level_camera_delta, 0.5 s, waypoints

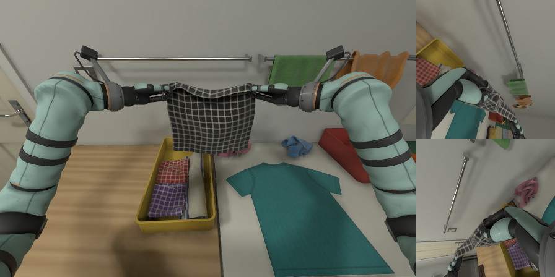R 118 114 401, -97 -18 17, 3 60 80, 0, tips 13 43 101, 19 45 106, 7 46 107. L -104 114 404, 97 -17 17, 3 -59 -80, 0, tips 13 -41 101, 18 -46 105, 3 -41 102. Base. Head 0 24. Camera 545, 0 56 83, 100 0 0

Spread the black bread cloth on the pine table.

R501484506499500500500t504523485i496478488m497488493 L499484506498500500500t504477486i499520490m501505497 B500500500
